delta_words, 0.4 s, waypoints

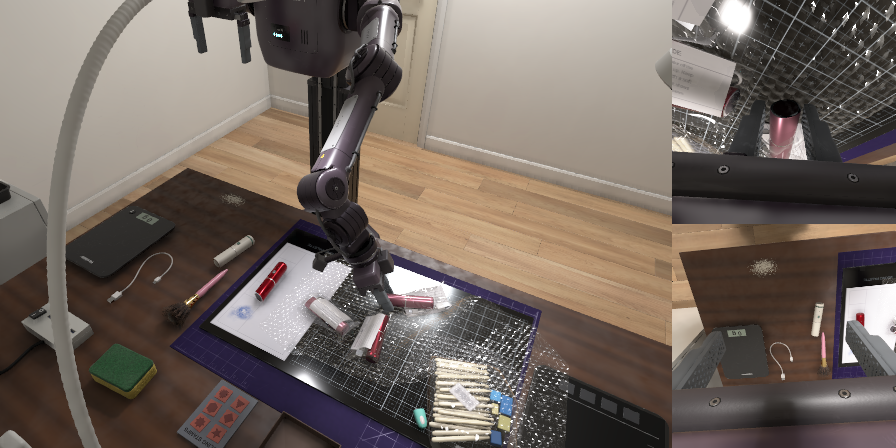R -235 299 939, 0 100 0, 87 0 -50, 110. L 115 687 597, 44 89 -9, 10 5 99, 33. Camera 716, 1 63 77, 100 -1 0

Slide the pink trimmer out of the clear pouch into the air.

L left 8
